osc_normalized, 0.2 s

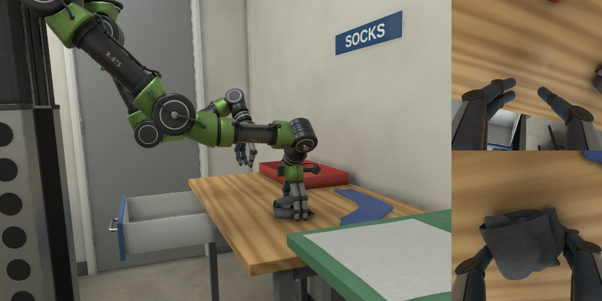R 660 -85 819, 0 0 -100, 8 -100 0, 93, tips 0 -53 150, 12 58 151, -12 57 151. L 563 167 924, 0 0 -100, 34 -94 0, 35, tips 0 26 145, 12 -26 147, -12 -25 146. Base. Camera 386 -1020 1131, 8 99 -13, 99 -9 -5

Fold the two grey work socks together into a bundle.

[-0.002, 0.001, 0.002, 0.000, 0.000, 0.000, 0.25, 0.000, 0.103, -0.008, 0.000, -0.076, 0.007, 0.000, -0.075, 0.007, 0.000, 0.000, 0.000, 0.000, 0.000, 0.000, 0.45, 0.000, 0.000, 0.000, 0.000, 0.000, 0.000, 0.000, 0.000, 0.000, 0.000, 0.000, 0.000]
